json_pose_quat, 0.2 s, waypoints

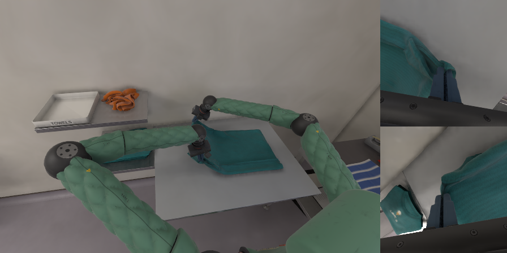R 945 190 187, 28 39 -88, -19 -87 -45, 2. L 616 194 183, 1 -14 -99, -18 97 -14, 3. Base. Camera 33 324 966, 73 -9 -67, -10 -99 2
{"right": {"position": [0.945, 0.190, 0.187], "rotation": [0.219, -0.960, 0.124, -0.120], "gripper": 0.002}, "left": {"position": [0.616, 0.194, 0.183], "rotation": [0.001, -0.089, 0.994, -0.070], "gripper": 0.003}, "base": [0.000, 0.000, 0.000]}

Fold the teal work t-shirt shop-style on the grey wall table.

{"right": {"position": [0.944, 0.220, 0.157], "rotation": [0.221, -0.960, 0.124, -0.117], "gripper": 0.000}, "left": {"position": [0.616, 0.224, 0.154], "rotation": [-0.025, -0.091, 0.993, -0.077], "gripper": 0.002}}
